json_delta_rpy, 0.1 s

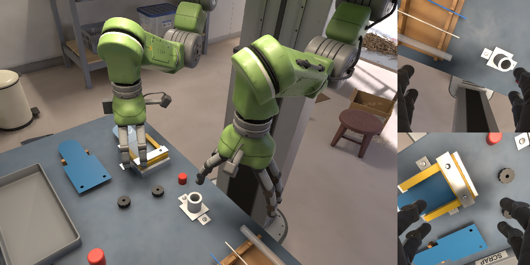R 404 -72 908, 1 0 -100, 57 82 1, 97, tips 19 -57 147, 18 56 147, -18 56 147, -18 -56 147. L 360 198 943, 0 0 -100, 23 -97 0, 126, tips 18 74 147, 18 -74 147, -18 -74 147, -18 74 147. Base. Camera 705 375 1377, -60 -50 -62, -67 74 5

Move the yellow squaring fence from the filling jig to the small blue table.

{"right": {"position": {"x": -8.3, "y": -4.3, "z": 0.0}, "rotation": {"roll": 0.1, "pitch": 0.1, "yaw": -12.2}}}
